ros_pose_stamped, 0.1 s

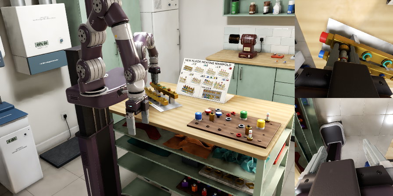R 328 -248 269, 0 0 -100, 0 -100 0, 94. L -114 709 113, 0 0 -100, 93 -36 -1, 26. Base. Camera 842 -1028 759, -48 80 -37, 87 49 -6
right_pose: {position: {x: 0.3281, y: -0.2479, z: 0.2692}, orientation: {x: 1.000, y: 0.000, z: 0.000, w: 0.000}}
right_gripper: {position: 0.0940}
left_pose: {position: {x: -0.1140, y: 0.7089, z: 0.1129}, orientation: {x: -0.825, y: -0.566, z: 0.001, w: 0.003}}
left_gripper: {position: 0.0262}
base: {forward: 0.0000, left: 0.0000, turn_left: 0.000}

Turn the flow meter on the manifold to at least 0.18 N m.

right_pose: {position: {x: 0.3286, y: -0.2477, z: 0.2691}, orientation: {x: 1.000, y: 0.000, z: -0.001, w: 0.000}}
left_pose: {position: {x: -0.1136, y: 0.7096, z: 0.1136}, orientation: {x: -0.856, y: -0.517, z: 0.000, w: 0.002}}
left_gripper: {position: 0.0000}
